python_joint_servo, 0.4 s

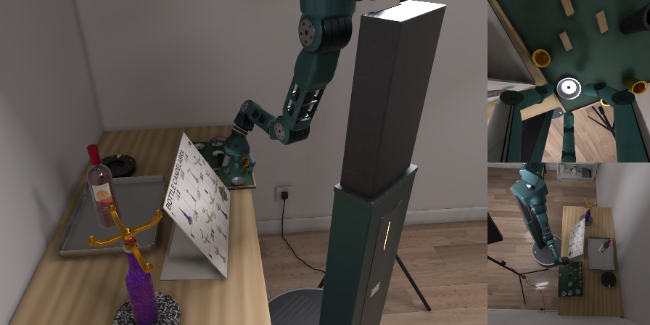R joints 16 15 74 39 -96 80, 451 -38 58, 0 0 -100, -8 -100 0, 56, tips 0 -36 152, 32 18 152, -32 18 153. Torso joints 759. Base. Camera -511 856 901, 61 -59 -52, -70 -71 -2
arm.servo_j([0.287, 0.256, 1.284, 0.684, -1.678, 1.396])
arm.gripper.move(0.056)
arm.move_thumb(0.000, -0.036, 0.152)
arm.move_index(0.032, 0.018, 0.152)
arm.move_middle(-0.032, 0.018, 0.153)
torso.move(0.759)
base.move(0.000, 0.000, 0.000)

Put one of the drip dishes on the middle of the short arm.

arm.servo_j([0.286, 0.280, 1.122, 0.680, -1.569, 1.309])
arm.gripper.move(0.050)
arm.move_thumb(0.000, -0.032, 0.152)
arm.move_index(0.029, 0.017, 0.152)
arm.move_middle(-0.028, 0.016, 0.153)
